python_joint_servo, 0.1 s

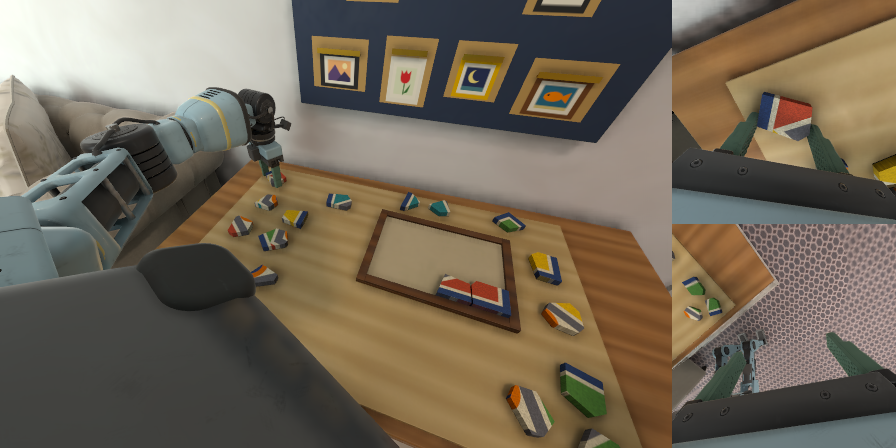R joints 39 122 11 108 126 -96 21, 376 -446 333, 0 0 -100, 0 -100 0, 110. L joints 100 64 -67 53 -99 87 -21, 533 633 25, 0 0 -100, -15 -99 0, 67. Torso joints 335. Base. Head 43 46. Camera 196 55 477, 51 48 -71, 68 -73 0
right.servo_j([0.676, 2.122, 0.200, 1.879, 2.196, -1.683, 0.368])
right.gripper.move(0.110)
left.servo_j([1.749, 1.116, -1.173, 0.930, -1.734, 1.511, -0.362])
left.gripper.move(0.067)
torso.move(0.335)
base.move(0.000, 0.000, 0.000)
head.move(0.749, 0.796)

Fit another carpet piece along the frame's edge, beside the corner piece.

left.servo_j([1.758, 1.120, -1.172, 0.936, -1.736, 1.522, -0.360])
left.gripper.move(0.064)
